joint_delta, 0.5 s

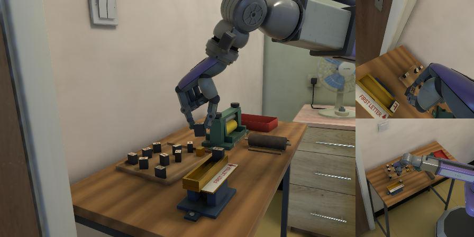R joints 0 102 97 -20 -80 44, 688 -44 135, -9 9 -99, 72 -68 -13, 1, tips 15 32 122, 16 63 122, 7 32 71, -8 28 65, -16 31 56. Torso joints 532. Base. Camera 915 475 285, -32 -92 -24, -94 34 -4

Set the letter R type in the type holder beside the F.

R453473501481467609499t501511496i502489497m500500500r500500499l500500501 B500500500
